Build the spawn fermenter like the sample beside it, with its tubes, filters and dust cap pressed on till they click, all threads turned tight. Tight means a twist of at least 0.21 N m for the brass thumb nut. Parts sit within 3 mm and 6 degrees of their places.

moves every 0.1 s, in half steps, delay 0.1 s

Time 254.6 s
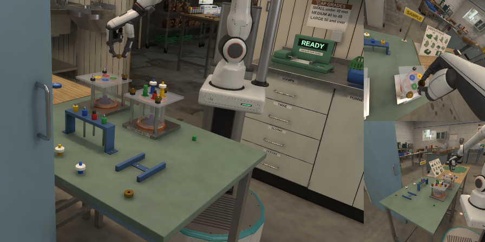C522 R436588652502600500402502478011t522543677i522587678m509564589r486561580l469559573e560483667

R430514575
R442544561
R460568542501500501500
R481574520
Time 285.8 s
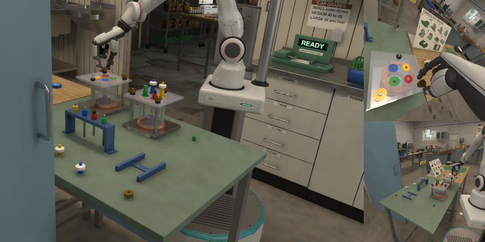C522 R421611669500600501403500477000t503551676i540580678m509563599r486559588l469557580e537488670

Rt508505500i496495499
Rt509504499i496496498
Rt510503499i494497498
Rt511504498i493497497
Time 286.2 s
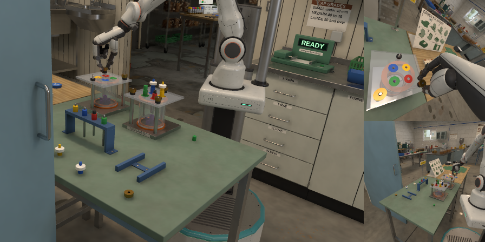C522 R421611669500600501403500477000t505550676i537580679m509563599r486559588l469557580e537488670

Rt512504498i492496497
Rt513505498i492495497
Rt512507498i492494498
Rt511508498
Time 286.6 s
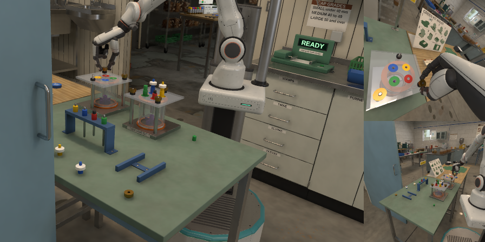C522 R421611669500600501403500477009t515545676i527587678m509563599r486559588l469557580e537488670

hold
Rt504498500i499502500
Rt502495500i499505500
Rt499496500i500504500
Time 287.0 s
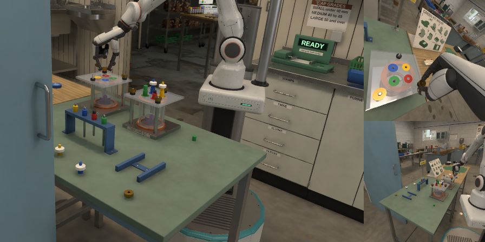C522 R421611669500600501403500477012t522543676i522589679m510563599r486559588l469557580e537488670

Rt491499500i507502500
Rt484504500i515497500
Rt482509500i517492500
Rt488510500i512491500
